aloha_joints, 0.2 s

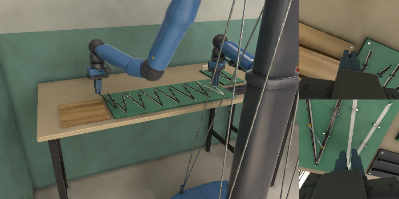R joints -17 -9 121 0 -111 -10, 356 -129 44, 0 0 -100, 45 -89 0, 13. L joints 33 19 87 -3 -103 -22, 473 486 44, 1 6 -100, 20 -98 -6, 3. Torso joints 697. Base. Camera -701 673 547, 84 -33 -43, -37 -93 0
[0.580, 0.329, 1.512, -0.048, -1.803, -0.387, 0.03, -0.299, -0.157, 2.104, 0.005, -1.946, -0.170, 0.14, 0.697, 0.000, 0.000, 0.000]

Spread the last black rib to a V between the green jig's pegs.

[0.476, 0.256, 1.619, -0.060, -1.837, -0.306, 0.00, -0.227, -0.180, 2.128, 0.005, -1.946, -0.207, 0.14, 0.697, 0.000, 0.000, 0.000]
